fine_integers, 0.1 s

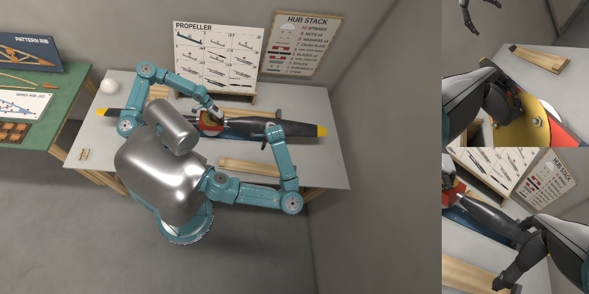R 451 -288 293, 0 0 -100, 97 26 0, 96, tips 15 -22 118, 21 115 118, 4 117 120. L 456 14 169, 1 0 -100, -24 97 0, 1, tips 17 -34 106, 19 -57 108, 7 -45 63. Base. Camera -155 -367 1199, 42 23 -88, 55 -84 4
45085,-28848,29307,-19106,-24924,-31,9600,1482,-2240,11788,2103,11548,11842,405,11667,11963,45634,1448,16892,-3764,31137,26,126,1704,-3442,10617,1923,-5669,10762,671,-4467,6289,0,0,0

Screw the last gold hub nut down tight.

45065,-28930,29327,-19111,-24924,-41,9600,1486,-2258,11779,2108,11544,11846,404,11664,11968,45503,1282,16893,1294,31343,101,0,1869,-4375,10168,2035,-4855,10347,672,-4477,6291,-17,-1,2
